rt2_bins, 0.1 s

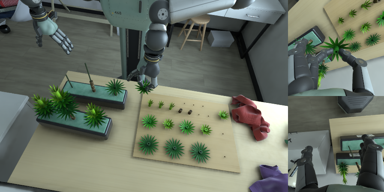R 371 -319 252, 0 0 -100, 0 100 0, 126, tips 0 -75 145, 23 74 147, 0 74 147, -23 74 147. L 502 146 229, 13 -7 -99, 54 84 1, 11, tips 0 15 144, 23 -79 144, 0 -13 146, -23 -78 145. Base. Camera 936 159 805, -55 -1 -84, -14 99 8

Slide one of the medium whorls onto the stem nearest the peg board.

0 128 128 128 128 128 128 0 128 128 128 128 128 128 128 128 128 128 128 128 125 107 133 129 129 129 255 128 128 128 128 128 128 128 128 128 128 128 128 128 128 128
